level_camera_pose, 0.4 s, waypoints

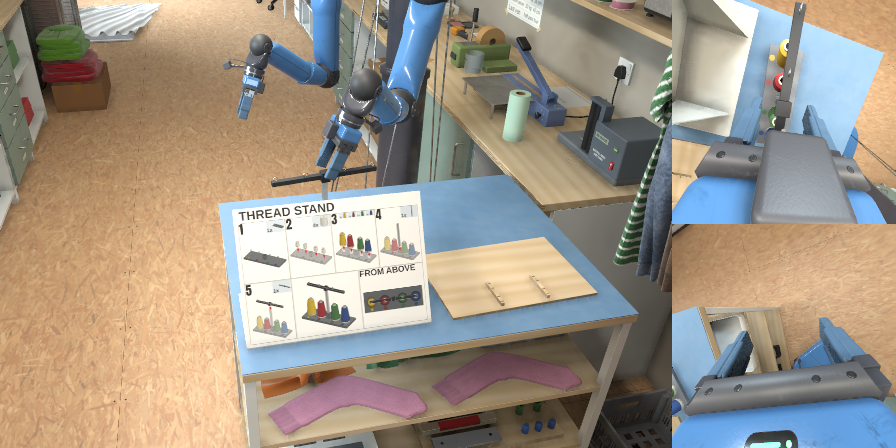R -296 833 1955, -29 91 -29, -18 24 95, 94. L -11 728 1374, -40 91 -14, -34 0 94, 60. Base. Camera 1836, 1 54 84, 100 -2 0
R426708739471591471482524595094 L497682594460591486466500594060 B500500500

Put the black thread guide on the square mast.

L497664593451581468467516593060
